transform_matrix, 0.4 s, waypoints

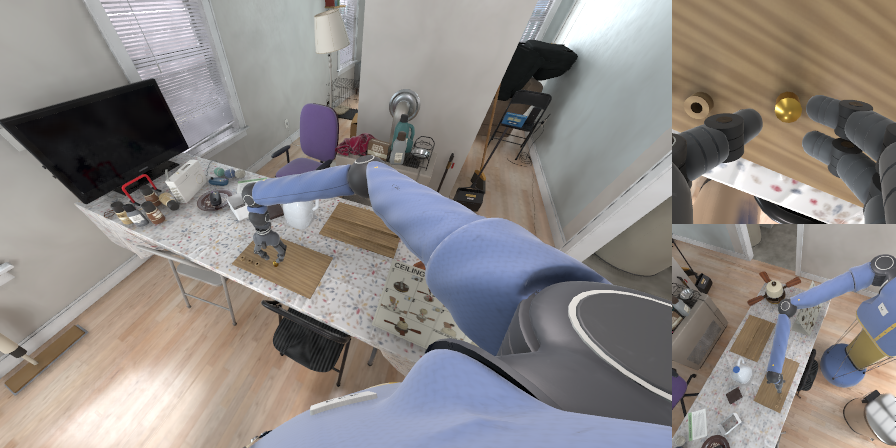R 832 -8 818, -1 0 -100, -40 -92 0, 32, tips 0 -28 176, 15 26 178, -15 26 178. Base. Head -23 46. Camera 134 -35 1697, 64 -27 -72, -39 -92 0
matrix: 0.917 -0.398 -0.009 0.832 -0.398 -0.918 0.001 -0.008 -0.009 0.003 -1.000 0.818; gripper: 0.032; thumb: 0.000 -0.028 0.176; index: 0.015 0.026 0.178; middle: -0.015 0.026 0.178
base: 0.000 0.000 0.000
head: -0.399 0.799

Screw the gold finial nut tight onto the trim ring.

matrix: 0.918 -0.398 -0.007 0.830 -0.398 -0.918 0.001 -0.006 -0.007 0.002 -1.000 0.780; index: 0.015 0.027 0.178; middle: -0.015 0.027 0.178
head: -0.397 0.799
